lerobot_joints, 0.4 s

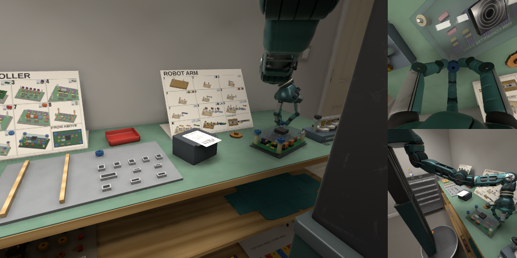R joints 45 59 35 -40 -97 -88, 433 -454 72, 0 -1 -100, 78 63 0, 20, tips 0 -18 152, 19 11 152, -14 8 152. Torso joints 676. Base. Camera -170 290 365, 83 -43 -36, -45 -89 3
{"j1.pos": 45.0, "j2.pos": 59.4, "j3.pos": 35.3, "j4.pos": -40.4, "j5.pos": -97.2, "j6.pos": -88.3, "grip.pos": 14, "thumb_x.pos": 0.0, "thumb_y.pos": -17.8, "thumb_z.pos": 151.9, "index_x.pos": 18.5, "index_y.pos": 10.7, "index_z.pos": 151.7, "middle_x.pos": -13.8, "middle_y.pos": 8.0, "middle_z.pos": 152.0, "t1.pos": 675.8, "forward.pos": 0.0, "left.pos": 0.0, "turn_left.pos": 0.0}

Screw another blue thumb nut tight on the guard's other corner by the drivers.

{"j1.pos": 44.9, "j2.pos": 56.4, "j3.pos": 41.8, "j4.pos": -40.4, "j5.pos": -96.0, "j6.pos": -95.9, "grip.pos": 17, "thumb_x.pos": 0.0, "thumb_y.pos": -20.9, "thumb_z.pos": 152.4, "index_x.pos": 21.3, "index_y.pos": 12.2, "index_z.pos": 152.2, "middle_x.pos": -16.4, "middle_y.pos": 9.6, "middle_z.pos": 152.7, "t1.pos": 675.8, "forward.pos": 0.0, "left.pos": 0.0, "turn_left.pos": 0.0}
